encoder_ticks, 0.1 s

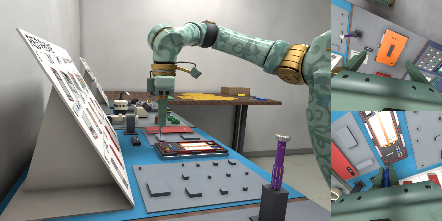R joints 141 51 -127 101 -100 91 -147, 559 -306 82, 0 0 -100, 32 95 0, 13. L joints 138 44 -95 97 159 -129 101, 535 224 234, 0 0 -100, 0 100 0, 110. Torso joints 141. Base. Camera 807 268 221, -40 -90 -18, -91 40 5
3655,2633,608,3198,912,3087,375,13,3622,2547,972,3154,3860,582,3201,110,141,0,0,2048

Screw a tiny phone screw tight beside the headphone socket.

3661,2632,610,3194,915,3097,368,0,3622,2548,972,3154,3860,582,3201,110,141,0,0,2048
